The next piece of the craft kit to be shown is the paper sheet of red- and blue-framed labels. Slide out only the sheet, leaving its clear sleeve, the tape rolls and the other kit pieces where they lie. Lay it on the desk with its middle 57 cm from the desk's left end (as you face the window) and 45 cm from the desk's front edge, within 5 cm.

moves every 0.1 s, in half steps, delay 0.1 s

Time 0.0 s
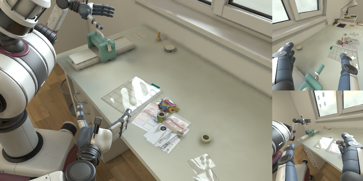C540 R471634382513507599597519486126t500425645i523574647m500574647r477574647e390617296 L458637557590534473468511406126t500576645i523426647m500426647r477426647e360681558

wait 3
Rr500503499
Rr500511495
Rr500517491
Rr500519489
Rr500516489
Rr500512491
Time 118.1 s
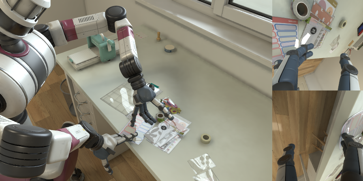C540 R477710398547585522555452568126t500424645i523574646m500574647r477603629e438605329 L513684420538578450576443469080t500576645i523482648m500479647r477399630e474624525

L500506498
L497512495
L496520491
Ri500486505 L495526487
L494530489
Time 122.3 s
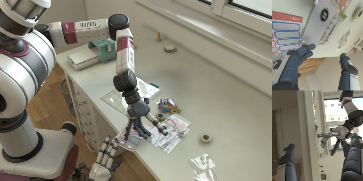C540 R474706398552493585496400494126t500424645i523593637m500574647r477603629e391669305 L507693409537579450577444469080t500576645i523485647m500479647r477398630e478629515

hold
hold
Rt500503500m500497500e506494499
R502500502t500511500m500489500 L502508500
R503500503t500512500m500489500
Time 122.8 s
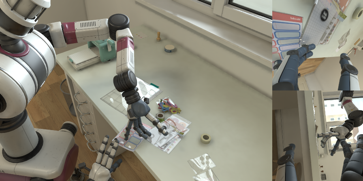C540 R474706398552493585496400494126t500426645i523602629m500572647r477603629e391669305 L507693409537579450577444469080t500576645i523485647m500479647r477398630e477629515

R503502505t500511499m500490499e510496500 L500510500
R503502507t500508499m500490499e512494501
R505500507t500507500m500489500e512496501
R505500507500502500500t500506500m500488500e510498502 L502508500
R505500507t500506500m500488500e510498502
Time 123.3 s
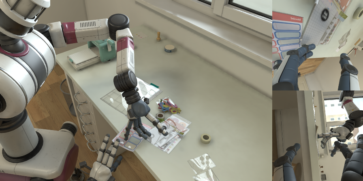C540 R475706399553493585496400494095t500441645i523602629m500553647r477603629e394668305 L506693409536579450577445469080t500576645i523485647m500479647r477398630e477629515

R504498509t500507500m500488500e510498502
R504498509t500508500m500488500e510498502
R505500507t500509500m500488500e510498502
R505502507t500509500m500488500e510498502
R505500507500502500500t500509500m500488500e508500502
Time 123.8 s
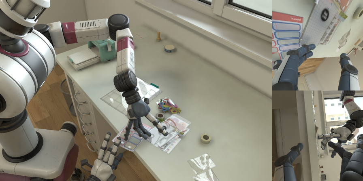C540 R476706401553493584496400494067t500451645i523602629m500535647r477603629e396667306 L507693409536579450577445469080t500576645i523485647m500479647r477398630e477629515

R505500507t500509500m500488500e503502503
R505500507t500509500m500488500
R505500507t500511500m500489500
R503502507t500512500m500495500
R503500507t500512500m500496500
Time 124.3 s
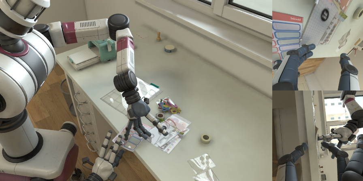C540 R477706403554493584496400494037t500464645i523602629m500518647r477603629e398668307 L507693409536579450577445469080t500576645i523485647m500479647r477398630e477629515

R503500505t500513500
Rt500513500
Rt500504499m500494498r500499501
Rt500509496i500497503m500484493r500495504
Rt500503499i500501500m500498499r500500501
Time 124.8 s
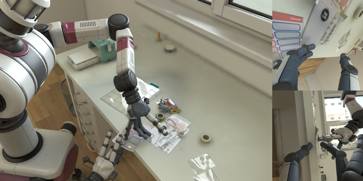C540 R477706404554493584496400494017t500478645i523602629m500513646r477602629e398668307 L507693409536579450577445469080t500576645i523485647m500479647r477398630e477629515

Rt500509498i500497503m500493498r500497502
Rt500500502i500501499m500509504r500503498
R502500500t500502502m500501503
R503500503t500502501m500500502
R503502505t500504500
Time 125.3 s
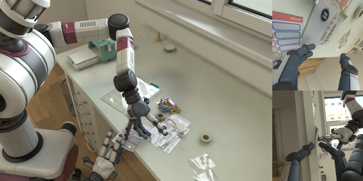C540 R477706404554493584496400494010t500483645i523602630m500511646r477603629e398668307 L507693409536579450577445469080t500576645i523485647m500479647r477398630e477629515

R503502505t500505500m500495500
Rt500505500m500496500
R502500502t500505500m500496500
Rt500505500m500495500
Rt500505500m500495500
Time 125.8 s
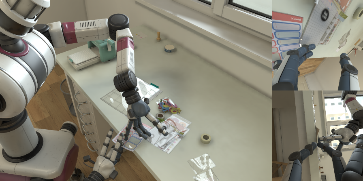C540 R478706405554493584496400494000t500489645i523602629m500506647r477602630e399669307 L507693409536579450577445469080t500576645i523485647m500479647r477398630e477629515

Rt500506500m500494500
Rt500504498i500499501m500493497
Rt500506498i500496503m500491496r500498501
Ri500494505r500497503
hold
Ri500496503r500499501
R503500503i500496503
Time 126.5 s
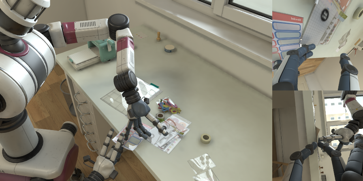C540 R478706405554493584496400494000t500490646i523597633m500506648r477598633e399669307 L507693409536579450577445469080t500576645i523485647m500479647r477398629e477629515

R505500505
R505500505
R505502507m500490496
R505502507
R505500507 L500508498499498496500
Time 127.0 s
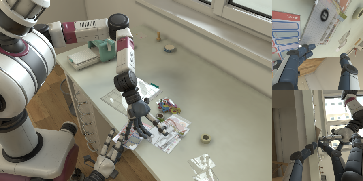C540 R478706405554493584496400494000t500490646i523594636m500507648r477598634e399669308 L507693409536579451577445468080t500576645i523485647m500479647r477398629e477629515

hold
hold
hold
hold
R502500502t500509496m500486494 L498500500
